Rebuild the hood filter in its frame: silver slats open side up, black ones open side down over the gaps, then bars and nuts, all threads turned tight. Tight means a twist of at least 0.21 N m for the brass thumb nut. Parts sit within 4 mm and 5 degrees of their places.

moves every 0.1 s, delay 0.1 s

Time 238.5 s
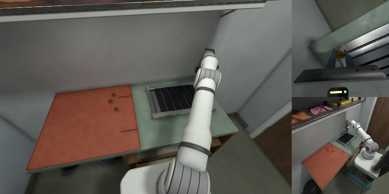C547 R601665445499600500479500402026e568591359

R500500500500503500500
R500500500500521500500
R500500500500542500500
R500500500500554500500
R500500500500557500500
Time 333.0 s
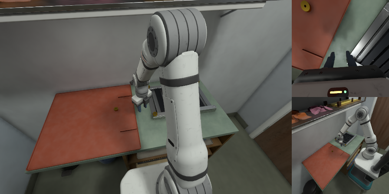C547 R493658371501600500570500571036e515527315

R466500508500479501503
R466501508500479500500
R466501508500479500500
R465502509500479501500
R464503509500479501500
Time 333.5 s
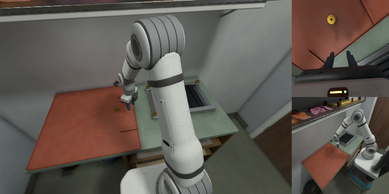C547 R474658376500600500536500593039e505532319

R461506510500480500500
R460507509500481500500
R464507508500485500500
R472506507500491501500
R482504505500496501500
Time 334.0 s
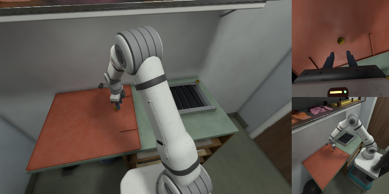C547 R458661380500600500509500600039e496538323

R489503503
R494501501
R497501500
hold
R500500500
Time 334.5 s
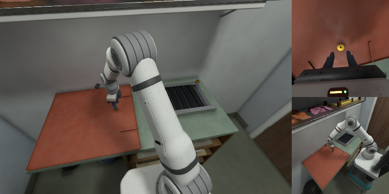C547 R453662381500600500507500600039e493541324

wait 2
R497504501
R494509502
R494517502
R495521502
R498520500
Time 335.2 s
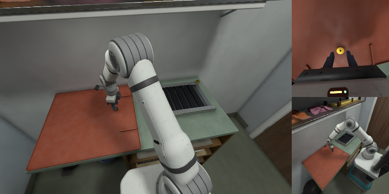C547 R451668382500600500507500600039e490545327

R499515500
R500510499
R500507500
R500504500
hold
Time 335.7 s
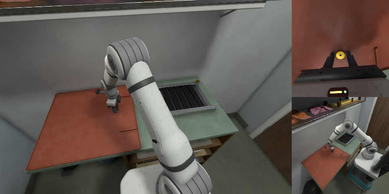C547 R451673382500600500507500600039e489547329

hold
R500500500500500500461
hold
hold
hold
hold
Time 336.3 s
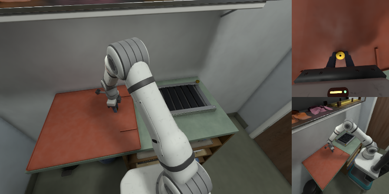C547 R451674382500600500507500600026e488548329

hold
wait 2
R500491500
R502482500
R511470500500498500500
R524465500500495500500
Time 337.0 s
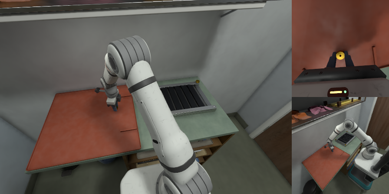C547 R451669382499600500507500600025e489546328

R539469500500491500500
R551479499500487499500
R557488500500485499500
R558493500500484499500
R558496500500483500500
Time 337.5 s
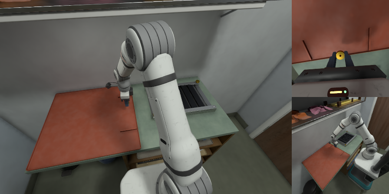C547 R473658382500600500488500599025e503535322

R558499500500482500500
R559500500500481499500
R558500501500480499500
R557499500500480499500
R555499500500480500500
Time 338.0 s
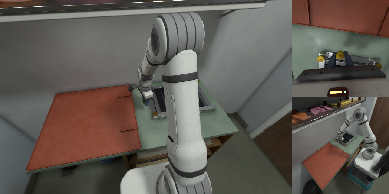C547 R505657382499600500454500589025e520530320

R554500500500480500500
R554500500500480499500
R554500501500480499500
R553499500500480499500
R553500500500480499500
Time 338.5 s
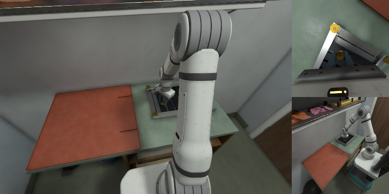C547 R532657382499600500426499568025e532529320

R554499500500480499500
R555499500500480500500
R555499500500480500500
R556500500500480499500
R557500500500480499500
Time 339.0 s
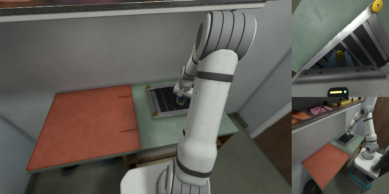C547 R557657382499600500409499542025e542530320

R558500501500480499500
R559500500500481499500
R559501500500482499500
R558501500500484500500
R557502500500485500500
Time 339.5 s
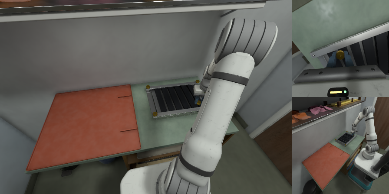C547 R587657382500600500400499510025e556534322

R554503500500487499500
R544503500500491499500
R531503500500495499500
R519502501
R511501500500499500500
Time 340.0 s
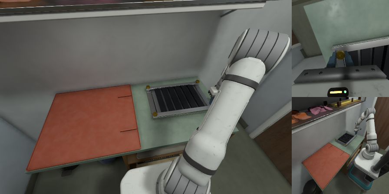C547 R608659382500600500400500493025e568540323

R506500500
R503500500
hold
hold
hold
R502503500
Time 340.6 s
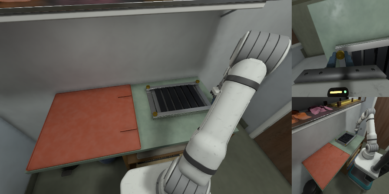C547 R611659383500600500400500493025e570541324

R503506500
R503509500
R501508500
R500507500
R500506500
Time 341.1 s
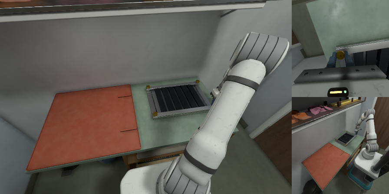C547 R612662383500600500400500493025e572543325

R500506500
R500506500
hold
hold
R500500501500523499500
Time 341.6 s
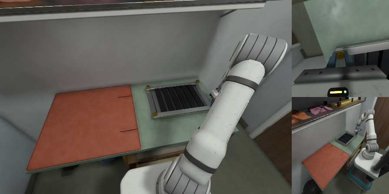C547 R612665383499600500400499493025e572544326

R500500501500545499500
R500500501500558500500
R500500501501559500500
R500500501501559500500
R500500501500559500500
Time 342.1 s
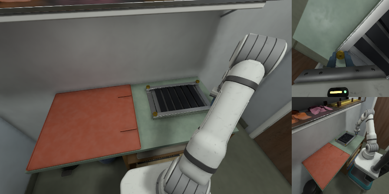C547 R612665383500600500425500566025e572544326

R500500501500559500500
R500500501500559500500
R500500501500559500500
R500500501500559499500
R500500501500558499500
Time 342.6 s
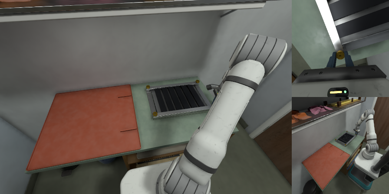C547 R612665383500600500527500596025e572544326

R500500501500558500500
R500500501500559500500
R500500501500559500500
R500500501500559500500
R500500501500559500500
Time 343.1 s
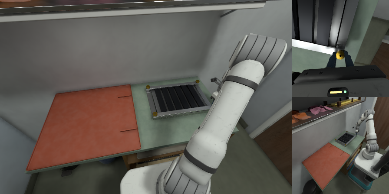C547 R612665383500600500593500538025e572544326

R500500501500559500500
R500500501500555500500
R500500501500536500500
R500500501500515500500
hold
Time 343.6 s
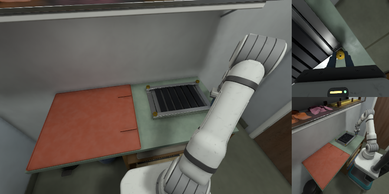C547 R612665383500600500590500457025e572544326

hold
R500500501500500500510
R500500501500500500509
hold
hold
R500499500500496500500
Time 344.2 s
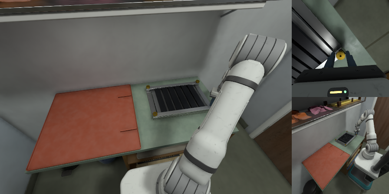C547 R612665383500600500590500456034e572544326

R500499500500478500500
R500498500500458500500
R500498500500446500500
R500499500500443500500
R500500500500443500500
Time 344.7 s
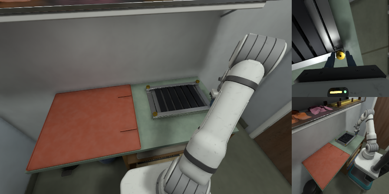C547 R612664383500600500600500502034e572544326

R500500499500443500500
R500500499500444500500
R500500500500444500500
R500500500500443500500
R500500500500443500500
